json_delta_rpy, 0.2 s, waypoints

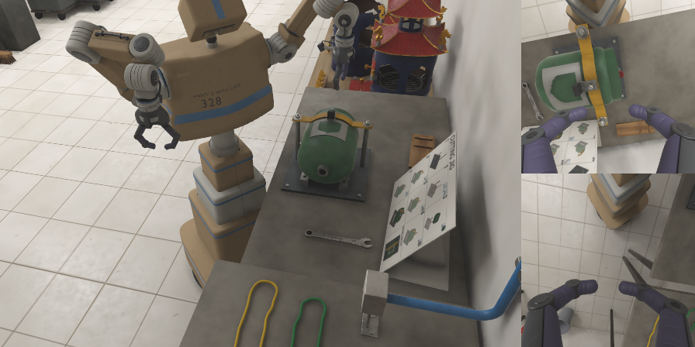R 336 -326 333, -4 0 -100, 60 80 -2, 26, tips 0 -21 130, 0 21 131. L 336 324 335, -3 0 -100, -60 80 2, 54, tips 0 36 135, 0 -35 135. Base. Camera 1346 -518 1066, -67 34 -65, 49 87 -6

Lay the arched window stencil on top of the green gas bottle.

{"done": true}
